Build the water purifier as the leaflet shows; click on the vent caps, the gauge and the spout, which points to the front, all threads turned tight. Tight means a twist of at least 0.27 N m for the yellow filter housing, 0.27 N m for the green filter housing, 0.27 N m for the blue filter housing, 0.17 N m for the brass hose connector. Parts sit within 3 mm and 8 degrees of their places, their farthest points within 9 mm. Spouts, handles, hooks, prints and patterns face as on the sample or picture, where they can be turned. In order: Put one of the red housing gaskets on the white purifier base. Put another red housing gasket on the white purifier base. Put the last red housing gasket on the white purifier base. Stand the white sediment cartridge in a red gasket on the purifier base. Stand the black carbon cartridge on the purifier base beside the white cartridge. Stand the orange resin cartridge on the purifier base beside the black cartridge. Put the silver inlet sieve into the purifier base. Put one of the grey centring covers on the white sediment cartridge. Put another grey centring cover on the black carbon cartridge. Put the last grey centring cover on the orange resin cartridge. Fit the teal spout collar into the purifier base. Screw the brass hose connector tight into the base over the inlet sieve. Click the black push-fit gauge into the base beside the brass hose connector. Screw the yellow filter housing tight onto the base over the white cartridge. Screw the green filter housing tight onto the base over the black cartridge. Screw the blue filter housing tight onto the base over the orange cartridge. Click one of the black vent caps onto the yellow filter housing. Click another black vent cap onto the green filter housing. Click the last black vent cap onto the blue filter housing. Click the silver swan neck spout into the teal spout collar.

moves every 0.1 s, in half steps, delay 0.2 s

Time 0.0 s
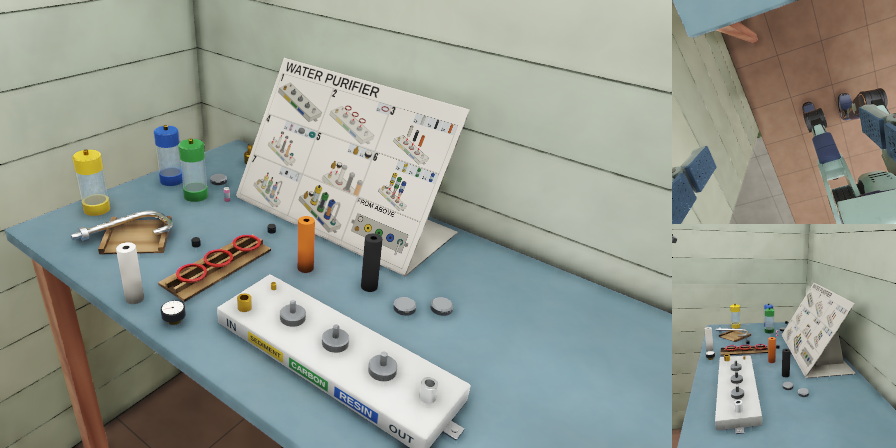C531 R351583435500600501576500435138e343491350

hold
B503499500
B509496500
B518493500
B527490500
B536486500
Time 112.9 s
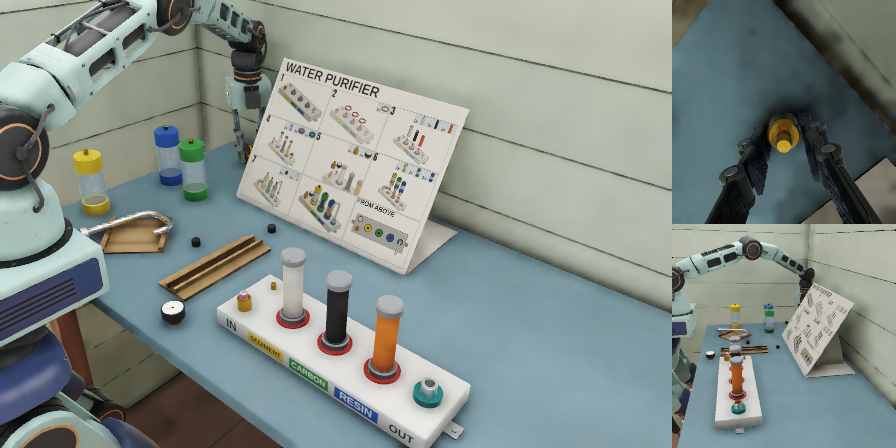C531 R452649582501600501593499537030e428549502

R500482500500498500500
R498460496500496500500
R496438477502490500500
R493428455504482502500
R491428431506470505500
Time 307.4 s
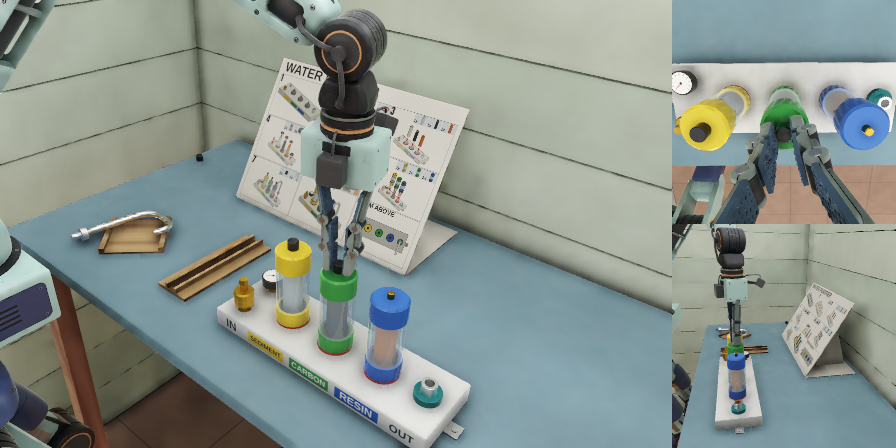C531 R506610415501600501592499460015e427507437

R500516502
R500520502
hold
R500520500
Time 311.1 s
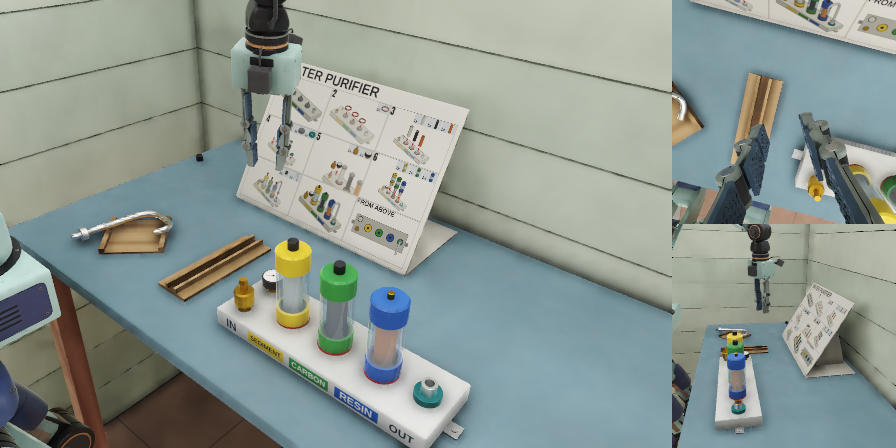C531 R472603481497599510599504488035e399498445

R452526596508484501500
R452524594508484501500
R452524592508484501500
R450526595508484499500e490520539
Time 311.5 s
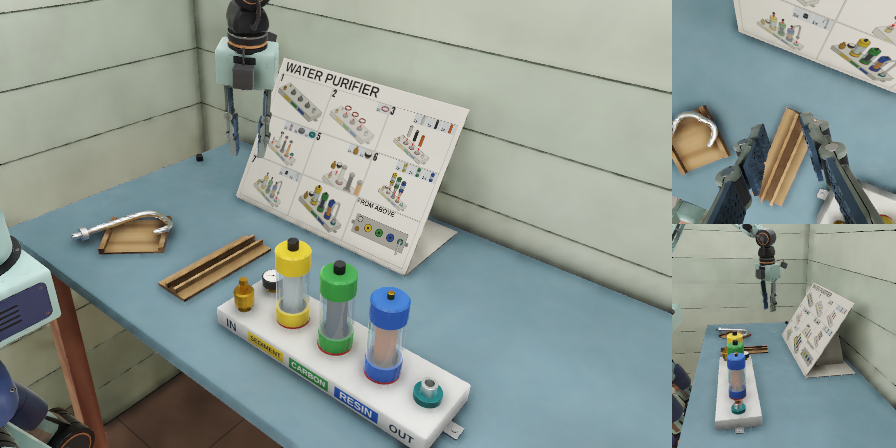C531 R463607500496599513600504499035e398500450

R452526592506484499500
R450526595508484499500
R452526592508486499500
R452528592508486501500
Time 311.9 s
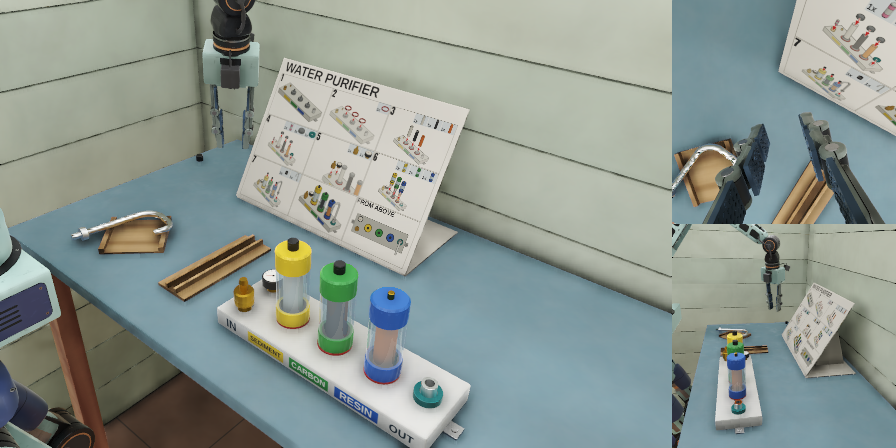C531 R451614523494598517599504513035e396506461

R452528592506486501500
R452530592506488499500e489538547
R450530593508488499500e485540547
R450532591508488499500
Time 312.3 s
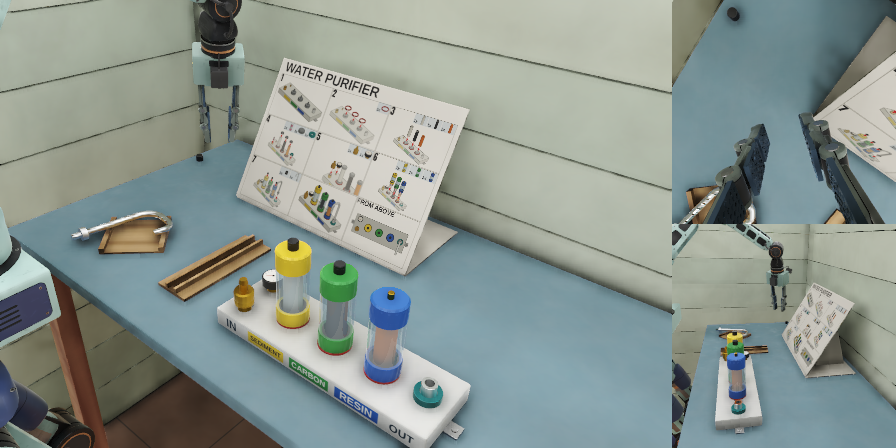C531 R442619541492598520597503522035e395511468

R452534592506490499500
R457538588506492499500
R455544588506492499500
R460550580504492498500
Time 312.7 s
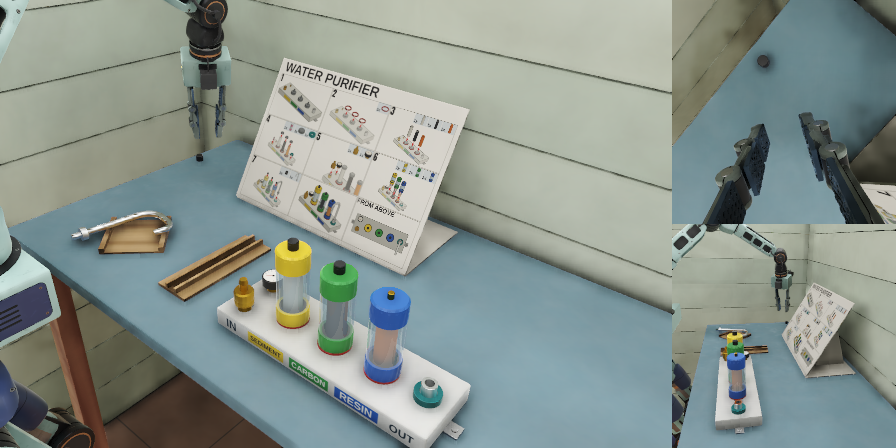C531 R431626561491597524595501531035e393522479

R467558565504494498500
R479558544504496500500
R492546519504498500500
R499530506
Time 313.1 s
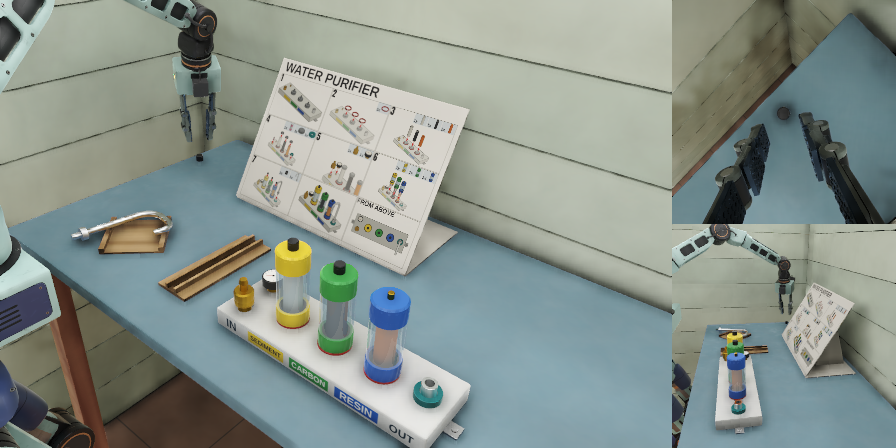C531 R421639580490596525593500537035e392538490

R502512498
hold
hold
hold
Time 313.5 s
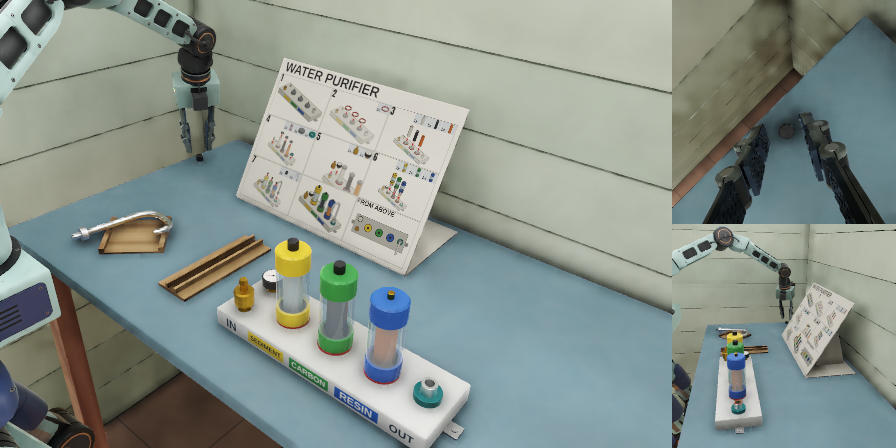C531 R421644581490596527593499537035e393540491

R500506502
R500514502
R500524500
R500528500
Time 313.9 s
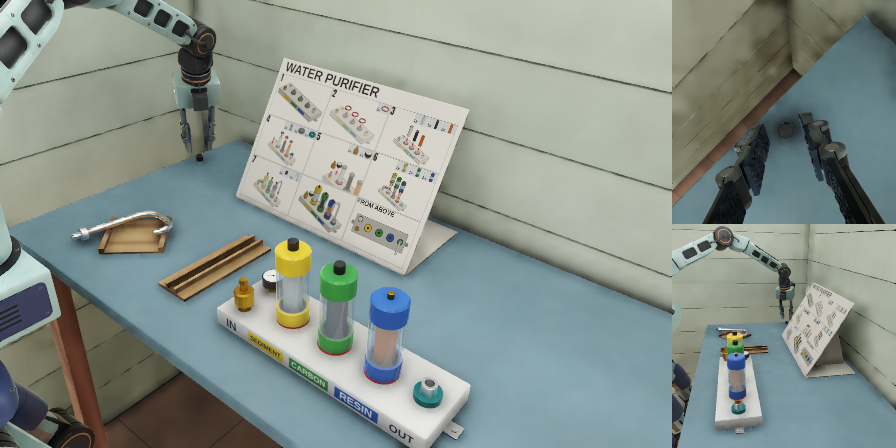C531 R421645581490596527593499537035e393541491

R500524500e495514508
R500514500
hold
hold
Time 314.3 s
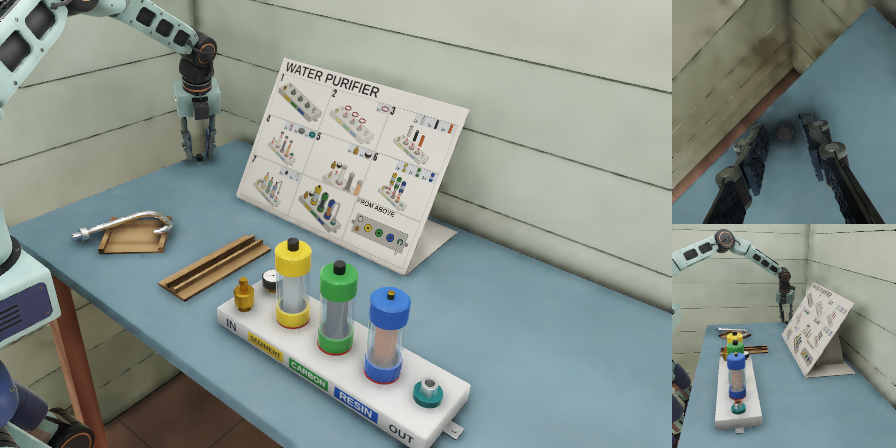C531 R421650581490596527593499537035e393543492

R502500500500500500473
hold
hold
hold
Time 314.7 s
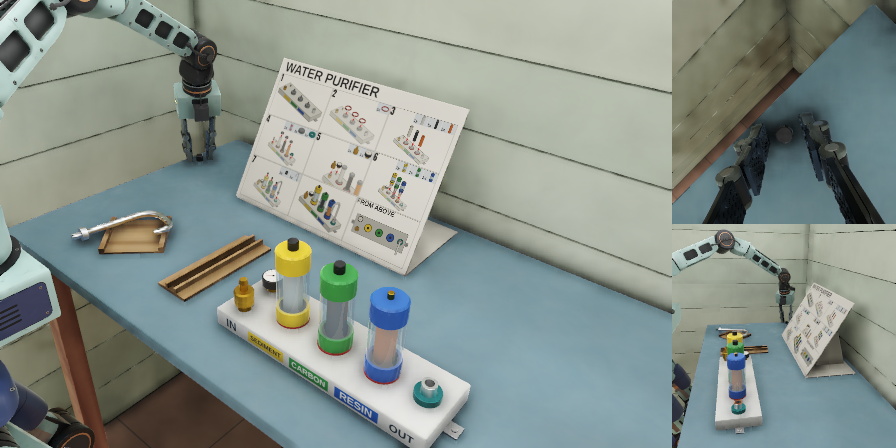C531 R421650581490596527593499537029e393544492

hold
hold
hold
hold
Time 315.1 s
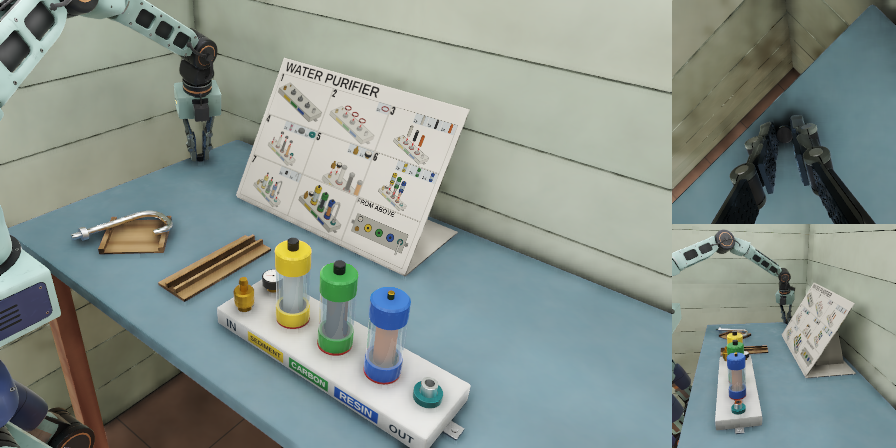C531 R421650581490596527593499537016e393544492

R500480498
R503458494
R512440477500502500500
R527434455498506500500
R539438434498506500500
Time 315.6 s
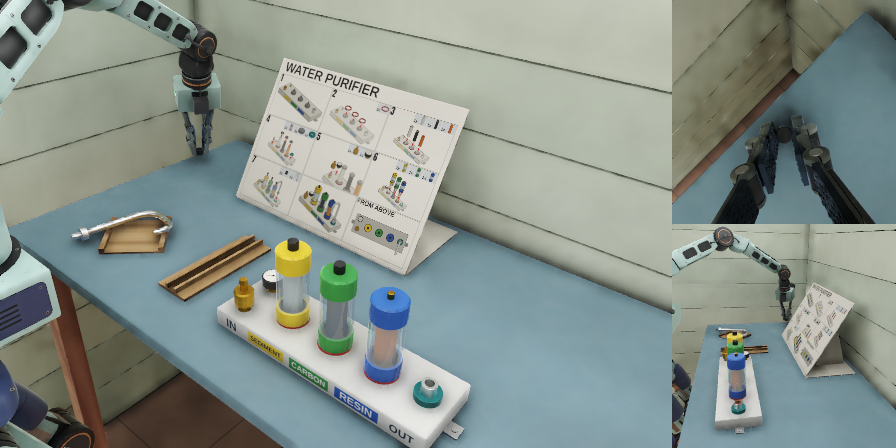C531 R422644580490596527593499537016e393541491

R547448418498508500500
R549456411498510500500
R552462409496510500500e505444452
R554466409496510502500e507452454
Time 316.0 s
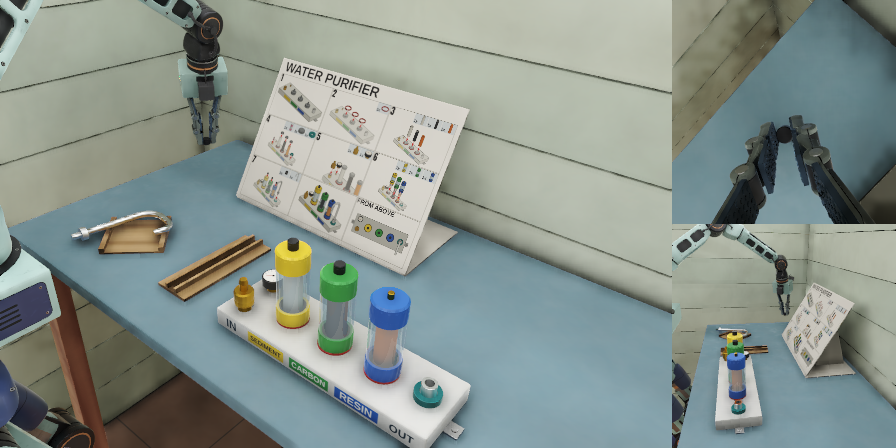C531 R432630562493596528595499530016e394522478

R552468409496512502500e509456453
R554470407498512500500e509458449
R554472407498512500500e509462451
R554472407496514500500
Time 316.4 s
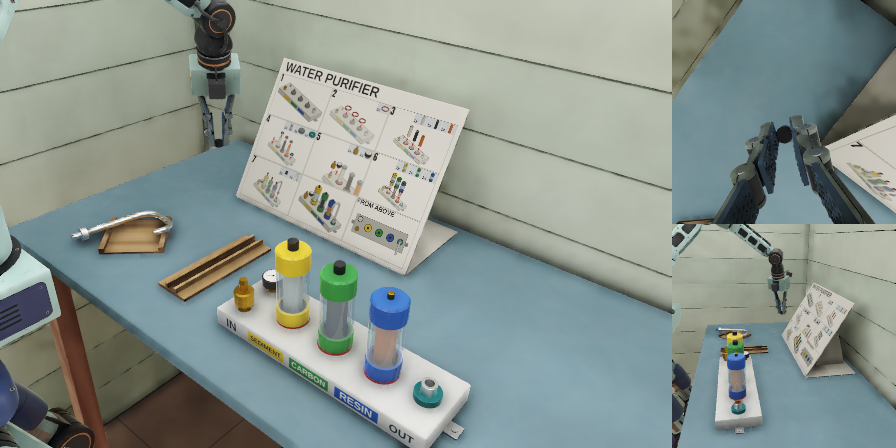C531 R442624544494596527597499523016e396513470

R554472407496514500500
R556472407498516500500
R554472407498516500500
R554472405498516500500
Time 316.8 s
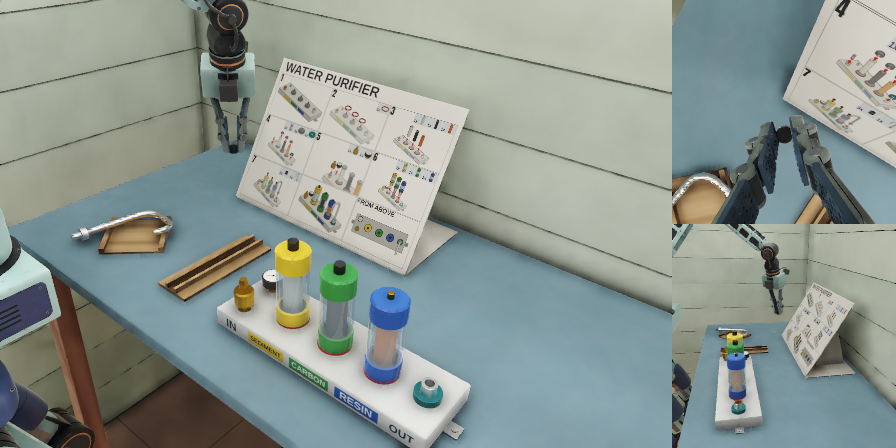C531 R455617521498596527599499511016e398503456

R554474405498516500500
R556474405498518500500e506484464
R556476407498516500500e505488468
R554476407498516500500e507490469
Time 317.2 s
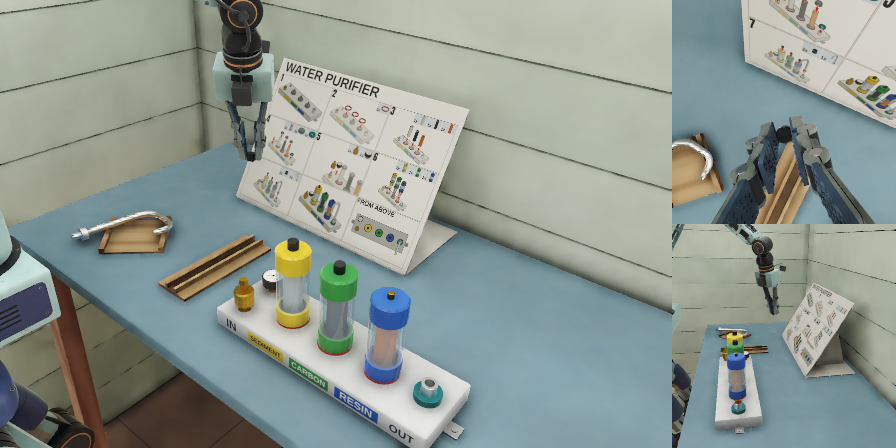C531 R467611500501596526600499498016e400499446

R556476405500518500500e509490469
R554476405500518500500
R554478407500516500500
R554478407500516500500
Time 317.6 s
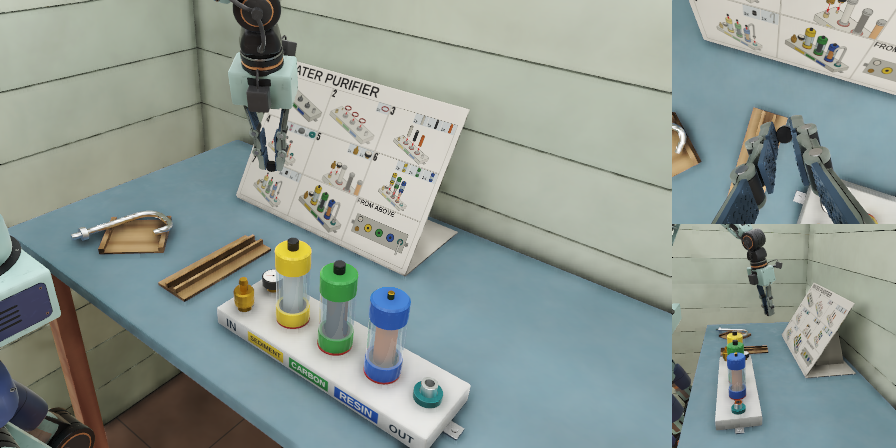C531 R477606481504596526599499487016e401497441

R556478403500516500500
R556480405498514500500
R556480405498514500500
R554482407500516500500
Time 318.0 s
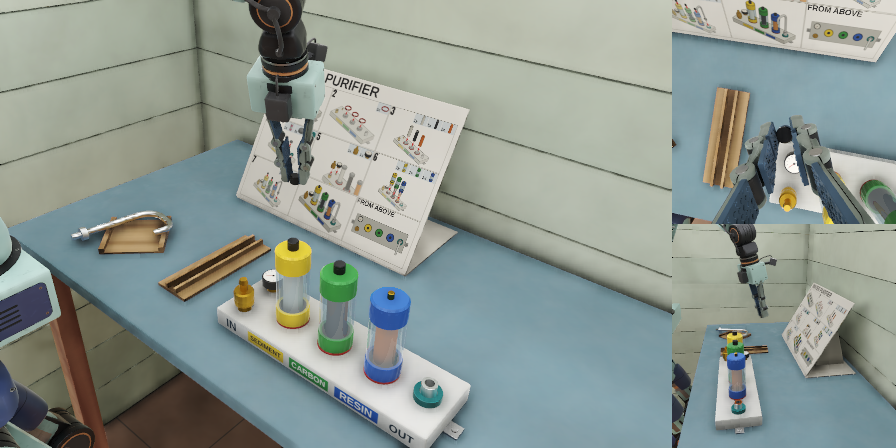C531 R491601457508596526597499474016e406496434

R554482405500516498500e535510494
R556484403500514498500e541514496
R558486403500512498500e549520491
R558490401500510498500e554522485
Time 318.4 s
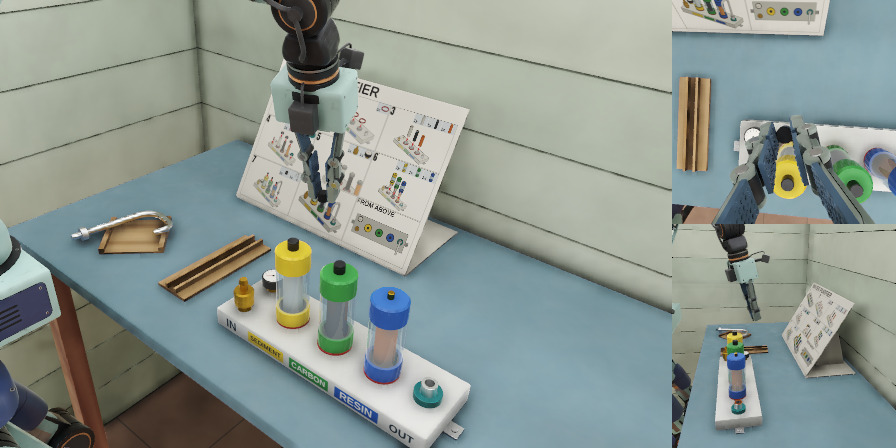C531 R501597439510596525593499464016e412498433

R554494405500510498500e556526482
R554500403500510500500e563530478
R554508405500510500500e565534475
R548526421500508498500e559534474
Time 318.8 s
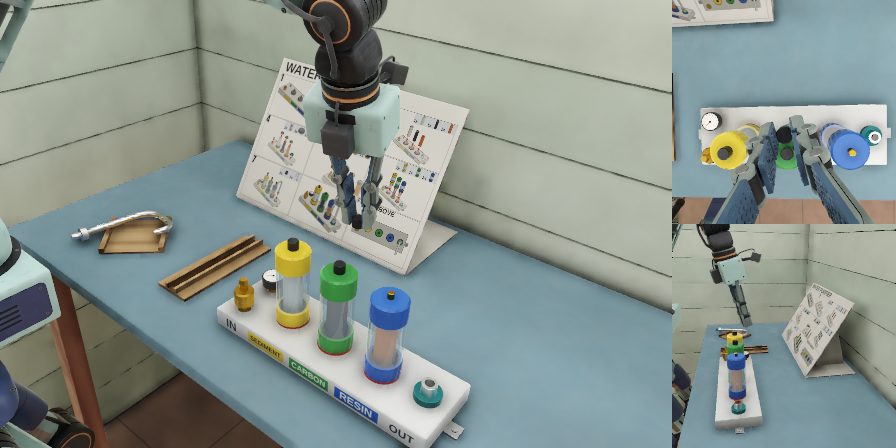C531 R513595418512596524590499457016e423502430

R536540439500506498500e548534479
R520544466e531524489
R507536487
R500522498
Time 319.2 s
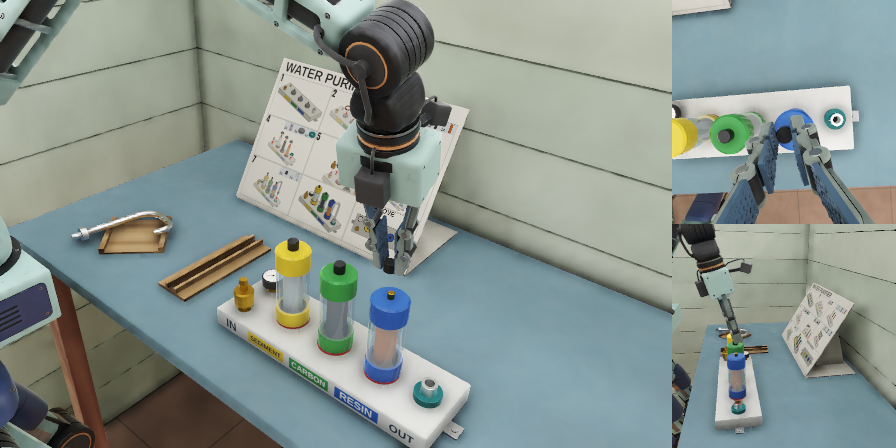C531 R522601402513596525588500453016e437510424

hold
hold
hold
R500504500
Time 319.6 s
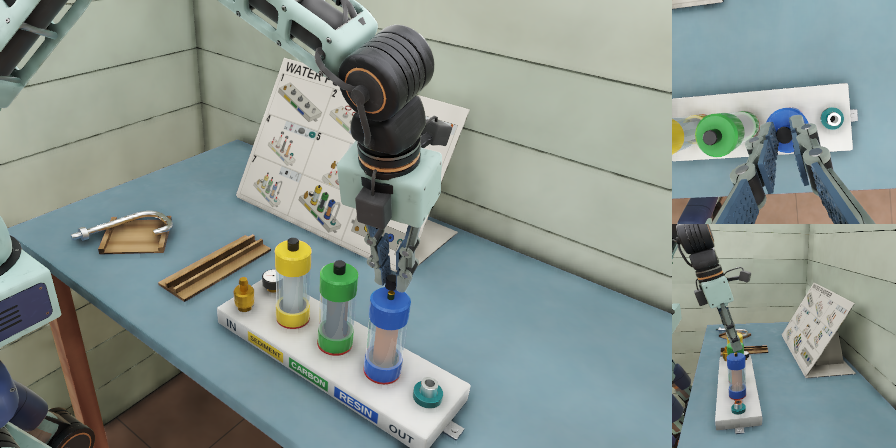C531 R522605401514596524588499453016e439512424

R500510500
R500512500
R500514500
R500514500
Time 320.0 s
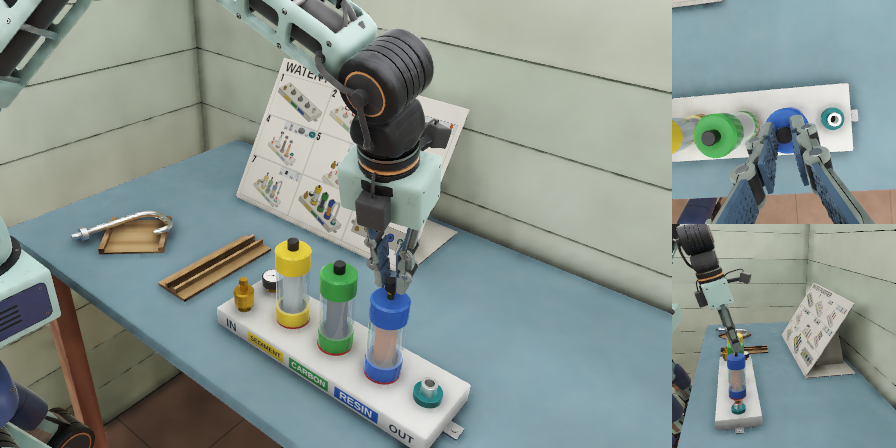C531 R522607401514596524588499453016e439512424

R500514500
R500510500
hold
hold
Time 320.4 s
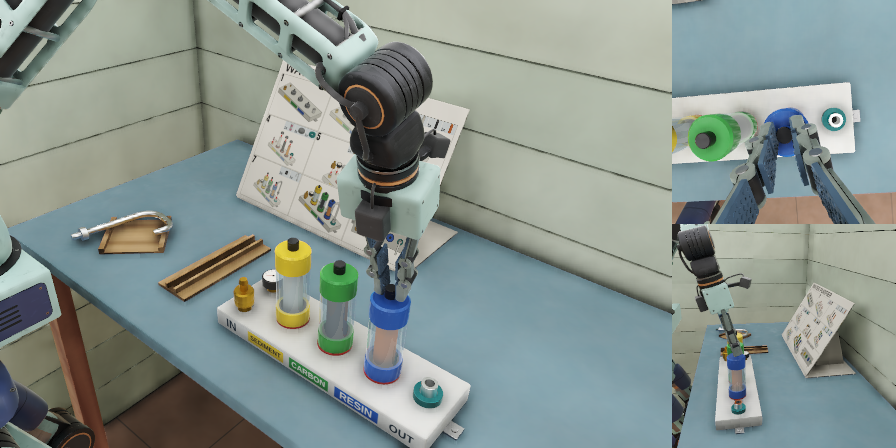C531 R522609401514596524588499453016e440513424

R500508500
R500512500
R500516500
R500520500
hold
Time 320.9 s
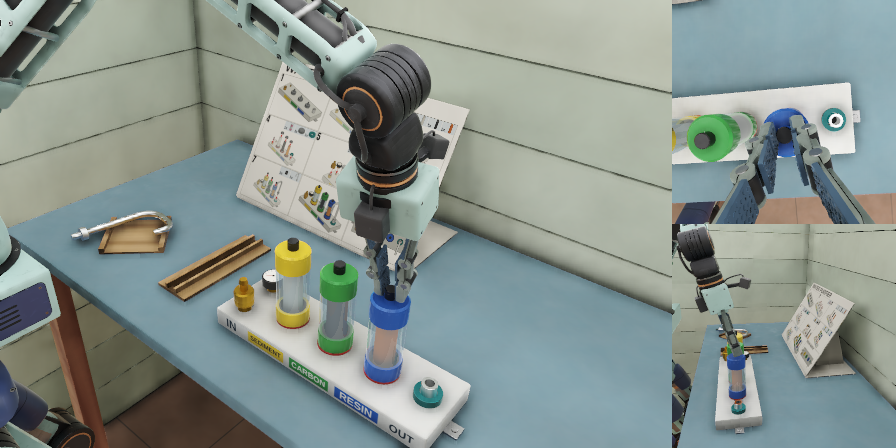C531 R522610401514596524588499453016e440513424

R500520500500500502500
hold
hold
R500512502
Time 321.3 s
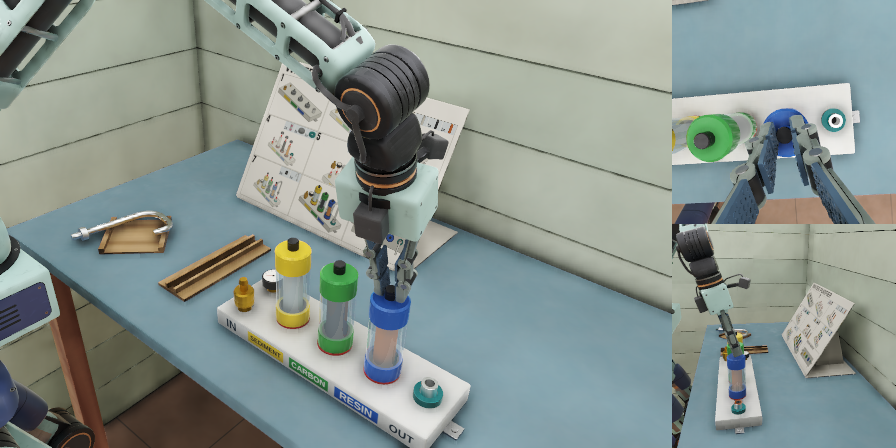C531 R522610401515596525588499453016e440513423

R500504502
R500500502
R500496500
R500494500
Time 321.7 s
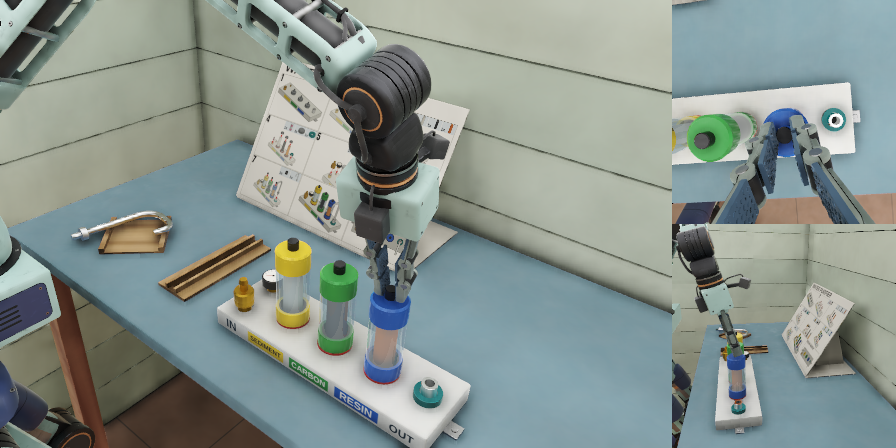C531 R522609401514596524588499453016e440513423

hold
hold
hold
R500492500
R500484500
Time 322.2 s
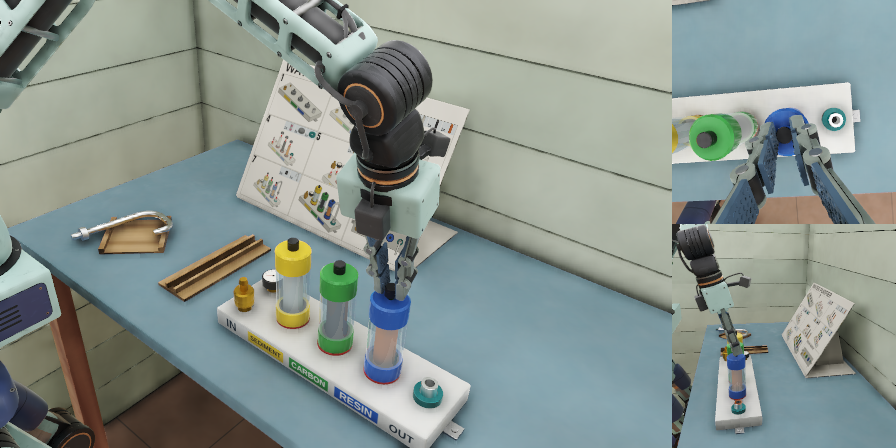C531 R522609401514596524588499453016e440513423

R500482500
R500486500
R500490500
hold
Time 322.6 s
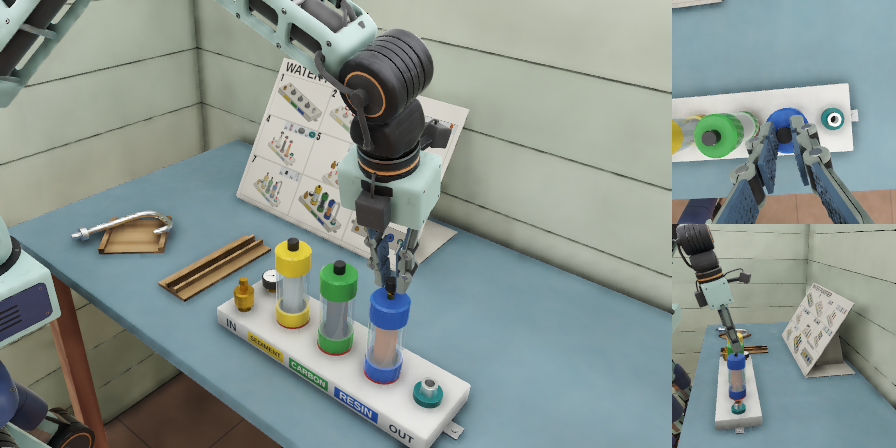C531 R522605401514596524588499453016e439512423

hold
hold
R502504500
R502508500
R500508500
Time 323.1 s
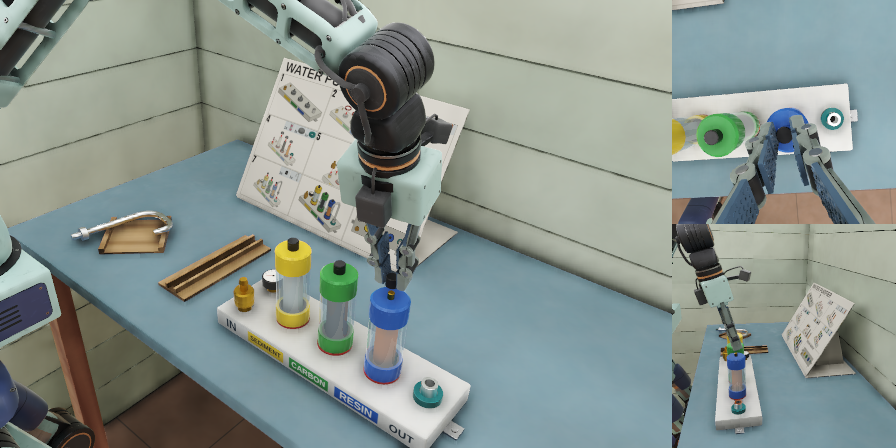C531 R522605401514596524588499453016e438512423

R500508500
R500510500
R500514500
R500514500
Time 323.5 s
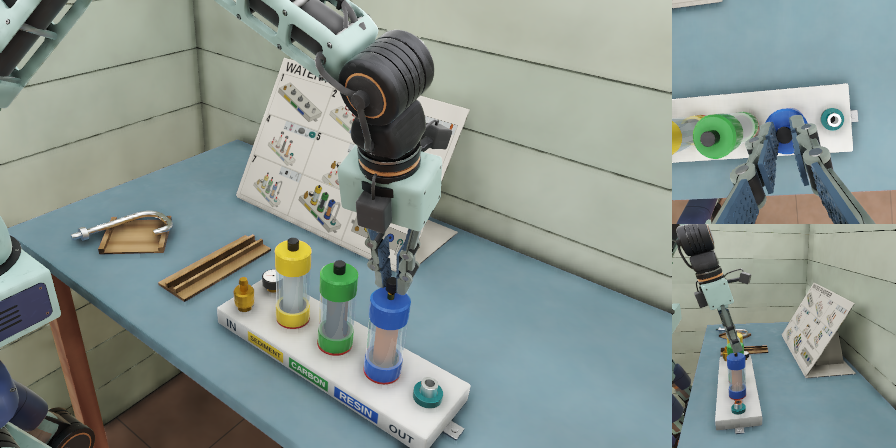C531 R523607401514596524588499453016e439512423

R500514500
R500510500
hold
hold
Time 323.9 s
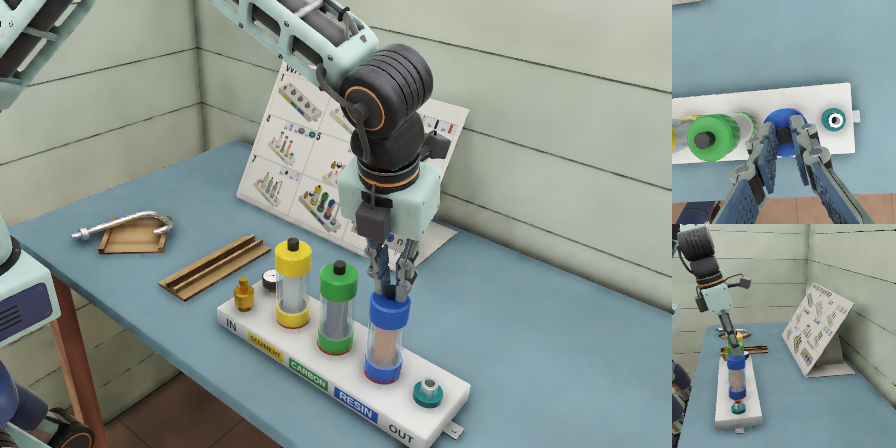C531 R523609401514596524588499453016e440513423

R500510500
R500516500e505506509
R500522500
R500528500
R500530500
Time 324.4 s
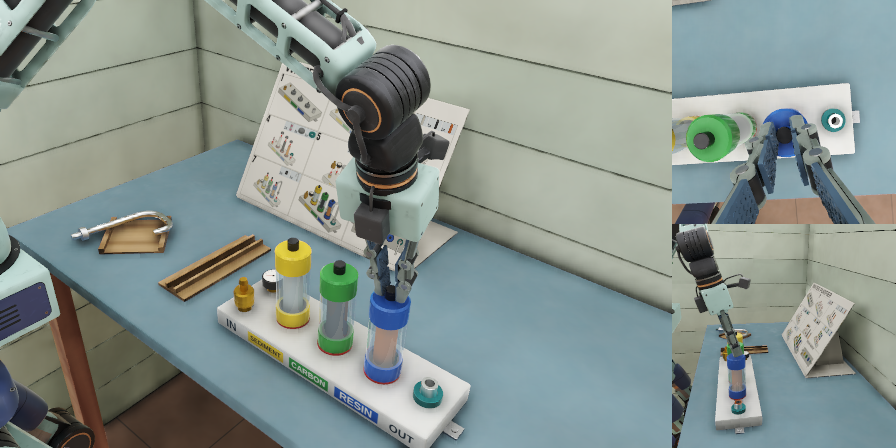C531 R523610401515596525588499453016e440513424

R500528500
R500528500
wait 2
R500516500
R500506500
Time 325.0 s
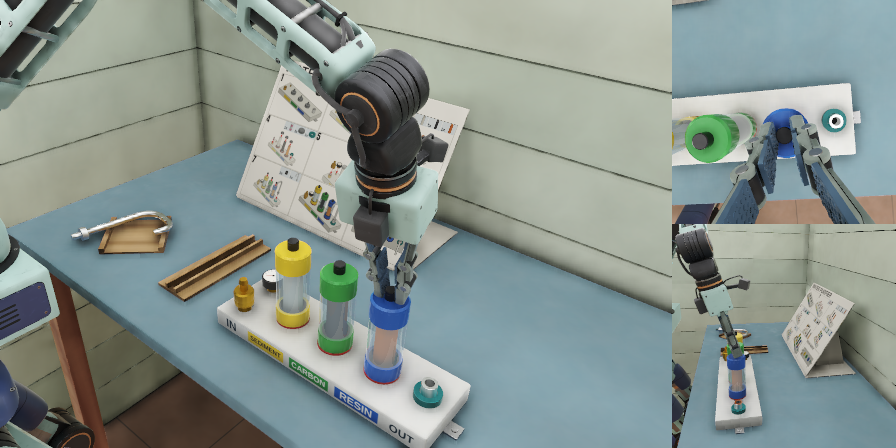C531 R522610401515596525588499453016e441514423

R500500500
R500496500
hold
hold
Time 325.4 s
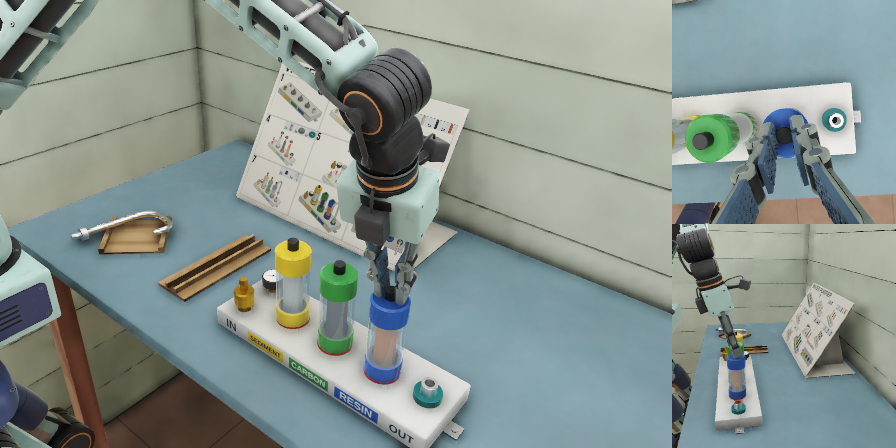C531 R522610401514596524588499453016e440513424

R500496500500500500513
hold
hold
hold
R500490500
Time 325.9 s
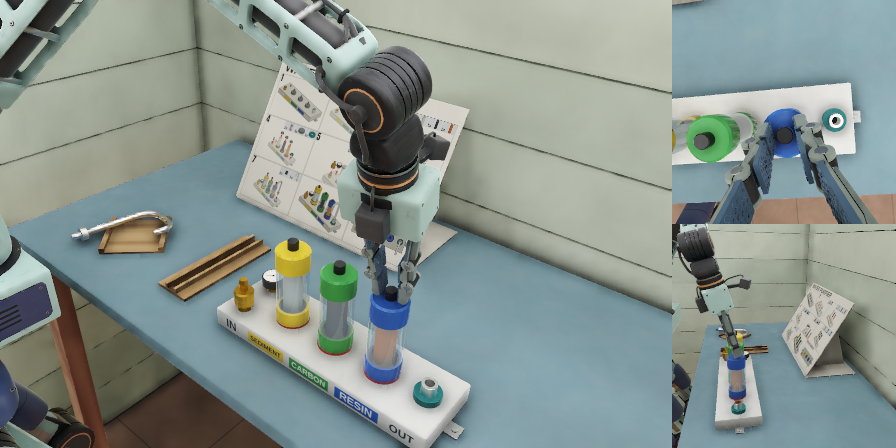C531 R522610401514596525588499453028e440513424

R500472500
R493458507498496500500
R480450518496490500500
R462454536492482499500
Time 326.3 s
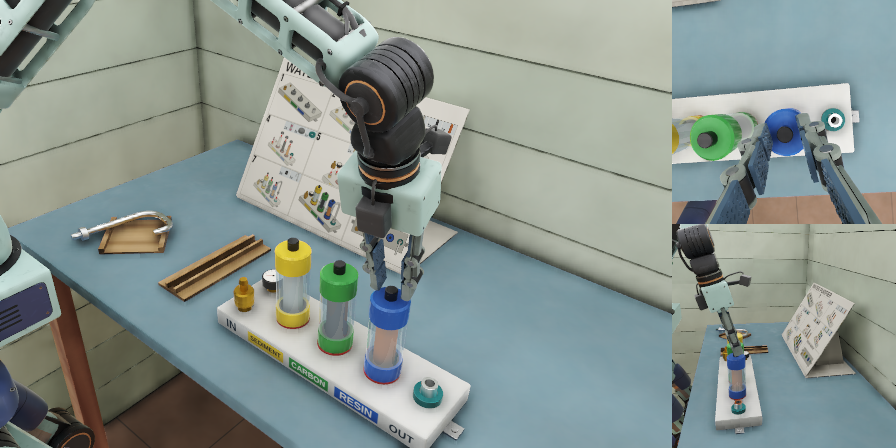C531 R523607401514596524588499453029e439512423

R442468556490474501500
R431486569488466503500e436466532
R426500573487462505500
R424510575487456507500
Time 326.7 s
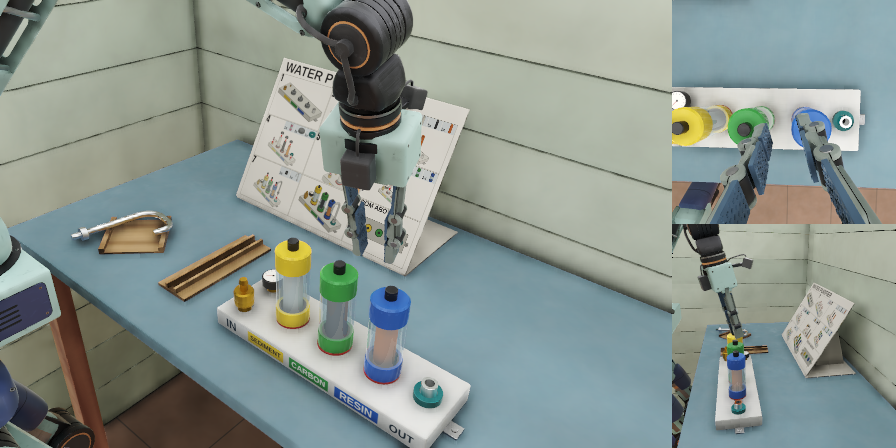C531 R515598409512597521593497464029e429505426

R424516573485450509500
R424522573485446510500
R426526575487444511500
R428526571489442513500e477498526
